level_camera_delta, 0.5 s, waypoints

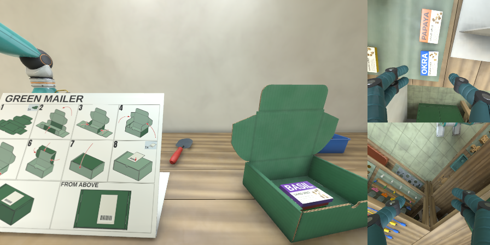R 354 110 -132, 12 99 12, -68 0 73, 84, tips 0 -52 145, 12 49 147, -12 49 147. L -484 148 452, 0 100 -1, 5 -1 -100, 73, tips 0 45 146, 12 -45 147, -12 -45 146. Base. Head 46 16. Camera 280, 0 27 96, 100 0 0

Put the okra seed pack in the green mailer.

R500500500500500500499t500500500i500500500m500500500 L490573498500499500501t500500500i500500500m500500500 B500500500
